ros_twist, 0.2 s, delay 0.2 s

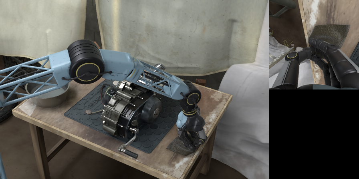R 65 -937 591, -2 -19 -98, 79 60 -13, 0, tips 0 -8 174, 30 -9 173, 0 14 181, -30 -7 173. Camera -1078 -326 1810, 77 -23 -59, -27 -96 2

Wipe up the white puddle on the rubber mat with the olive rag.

twist: {linear: {x: 0.062, y: 0.003, z: 0.002}, angular: {x: 0.00, y: 0.00, z: 0.00}}
gripper: {position: 0.000}
thumb: {thumb_x: 0.000, thumb_y: 0.000, thumb_z: 0.000}
index: {index_x: 0.000, index_y: 0.000, index_z: 0.000}
middle: {middle_x: 0.000, middle_y: 0.000, middle_z: 0.000}
ring: {ring_x: 0.000, ring_y: 0.000, ring_z: 0.000}
